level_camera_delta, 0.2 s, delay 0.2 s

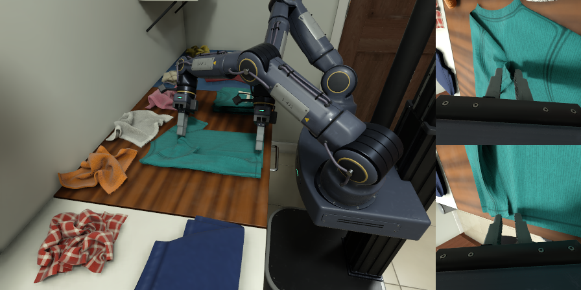R 117 511 659, -12 79 -60, 16 61 77, 20. L -139 509 748, -13 77 -63, 16 64 75, 19. Base. Camera 1349, -2 61 80, 100 3 0

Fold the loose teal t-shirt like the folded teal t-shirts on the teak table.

R501499502 L500499502 B500500500
